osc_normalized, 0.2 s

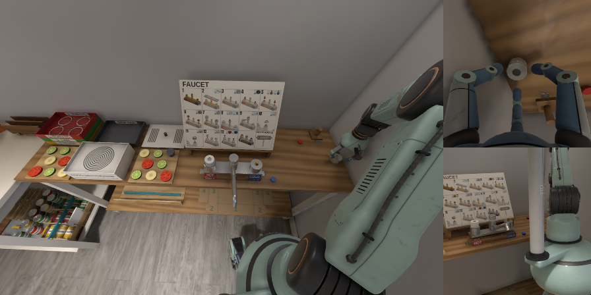R 367 -414 55, -2 -10 -100, 83 56 -7, 56, tips 0 -36 146, 31 18 146, -31 18 147. Base. Camera 43 202 689, 56 -7 -82, -12 -99 0

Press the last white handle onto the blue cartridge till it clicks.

[0.000, 0.000, 0.000, 0.000, 0.000, 0.000, 0.21, 0.000, 0.000, 0.000, 0.000, 0.000, 0.000, 0.000, 0.000, 0.000, 0.000, 0.000, 0.000]
